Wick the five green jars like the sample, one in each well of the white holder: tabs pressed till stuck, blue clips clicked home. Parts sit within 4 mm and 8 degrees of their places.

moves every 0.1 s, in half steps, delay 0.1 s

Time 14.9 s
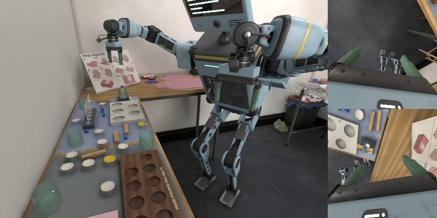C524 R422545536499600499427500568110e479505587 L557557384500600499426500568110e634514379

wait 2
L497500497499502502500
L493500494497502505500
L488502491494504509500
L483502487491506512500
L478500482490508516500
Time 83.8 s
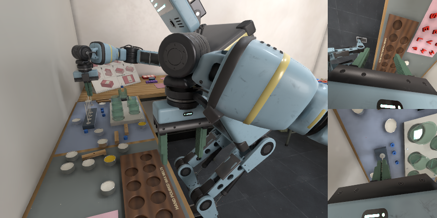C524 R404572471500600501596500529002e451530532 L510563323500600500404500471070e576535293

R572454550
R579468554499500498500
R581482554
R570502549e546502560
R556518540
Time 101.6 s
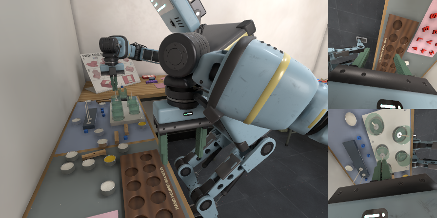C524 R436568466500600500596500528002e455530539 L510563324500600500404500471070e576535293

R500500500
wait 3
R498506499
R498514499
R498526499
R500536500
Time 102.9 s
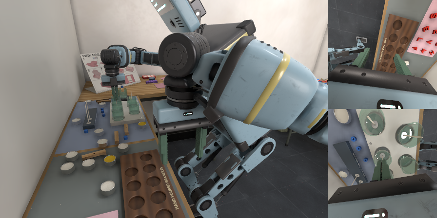C524 R436582466500600500596500528002e455537540 L510563324500600500404500471070e576535293

R500514500
R500508500
R500506500
R500502500
hold
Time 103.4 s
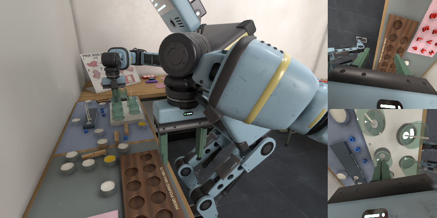C524 R436584466500600500596500528002e455538540 L510563324500600500404500471070e576535293

hold
R500500500500500500512
hold
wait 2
R500488500
R500466500e499476496
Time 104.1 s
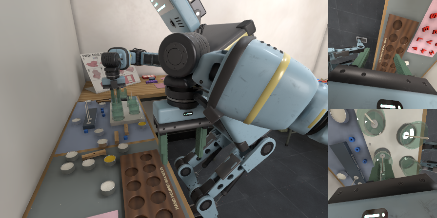C524 R436583466500600500596500528014e455537540 L510563324500600500404500471070e576535293

R500440500
R500418500
R487416486
R462430463
R441452443
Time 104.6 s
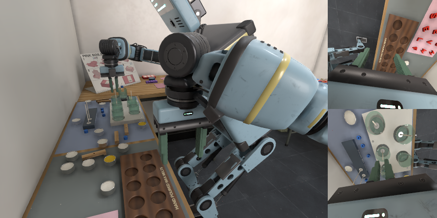C524 R434566464500600500596500528014e453528534 L510563324500600500404499471070e576535293

R429474434
R426492429
R426506429e475488413
R432520435e481498423
R445530448e484506434
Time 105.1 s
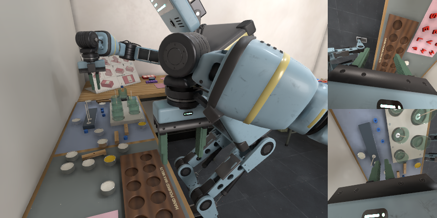C524 R415562445501600500596499528014e446526511 L510563324500600500404500471070e576535293

R464538466e489514454
R483532485499498502500
R495522497
hold
hold
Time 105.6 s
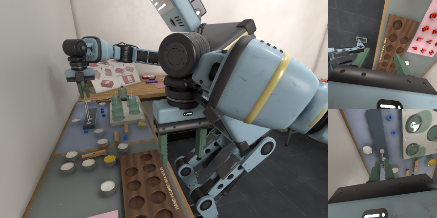C524 R409569439500600500596500529014e444528506 L510563324500600500404500471070e576534293

hold
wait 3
R500510500
R500522500500502500500
R500536500
R500546500
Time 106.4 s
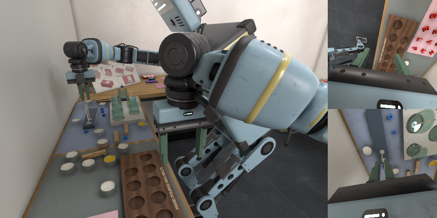C524 R409572439500600500596500528014e444531507 L510563324500600500404500471070e576534293

R502546501
R500536500
R500524500
R500516500
R500508500
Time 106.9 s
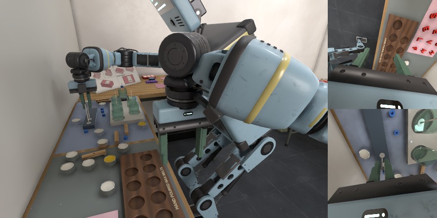C524 R409582439500600500596500528014e444535507 L510563324500600500404500471070e576534293

hold
hold
R500500500500500500486
hold
hold
hold
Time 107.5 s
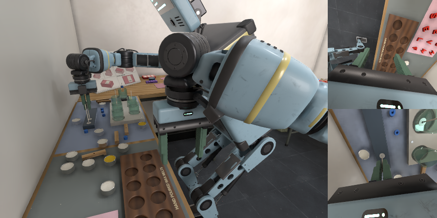C524 R409582439500600500596500528002e444535507 L510563324500600500404500471070e576534293

R502496501
R504478501
R510456503
R527440509
R546436521
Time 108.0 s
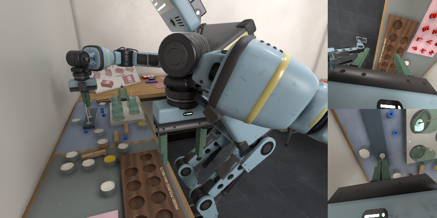C524 R411576440500600500596500528002e444532509 L510563323500600500404500471070e576534293

R567444528
R578454533
R584464535e516480550 Le500502500
R588472536e518484550
R590482536e518490548
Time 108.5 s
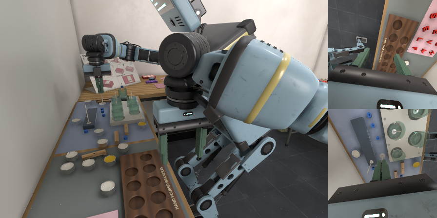C524 R430563448499600500596501528002e448526522 L510563324500600500404500471070e576535293

R591488539e518494542
R591496539e519496544
R590506536501498498500e518500540
R577520531e515506531
R560528524e512510526
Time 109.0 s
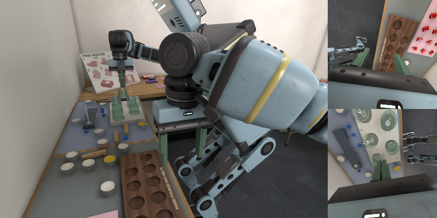C524 R454562458499600500596501529002e453526534 L510563324500600500404500471070e576535293

R534530513e507508512
R514526504
R502514501501500498500
hold
hold
